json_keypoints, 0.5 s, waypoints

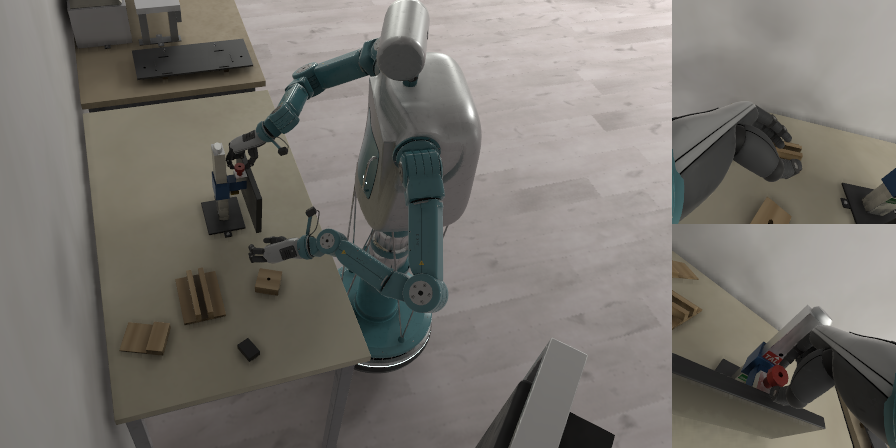R 505 -74 216, 16 0 -99, 99 1 16, 18, tips 9 23 123, 15 68 125, 6 45 63. L 448 236 223, 48 -67 -57, -81 -58 0, 30, tips 16 -24 124, 21 -70 125, 4 -69 125. Base. Camera 465 1312 1596, -13 -63 -76, -99 10 9
{"right": {"points": [486.0, -74.1, 334.8, 486.4, -73.9, 213.3, 523.7, -73.4, 219.3], "thumb": [9.5, 23.3, 123.3], "index": [15.0, 67.7, 124.7], "middle": [6.3, 44.5, 63.0]}, "left": {"points": [391.0, 316.6, 291.1, 428.0, 221.8, 222.7, 469.0, 251.2, 222.7], "thumb": [15.7, -24.1, 124.2], "index": [21.4, -69.6, 125.5], "middle": [4.5, -69.4, 125.1]}, "base": [0.0, 0.0, 0.000]}

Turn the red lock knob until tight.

{"right": {"points": [491.3, -87.1, 333.0, 488.7, -89.9, 211.1, 520.4, -59.3, 217.8], "thumb": [15.5, 18.7, 123.8], "index": [14.9, 73.8, 125.5], "middle": [6.3, 43.1, 73.4]}, "left": {"points": [391.0, 316.7, 291.1, 428.1, 222.0, 222.6, 469.0, 251.3, 222.7], "thumb": [15.6, -24.2, 124.2], "index": [22.1, -69.4, 125.5], "middle": [4.5, -69.6, 125.0]}}
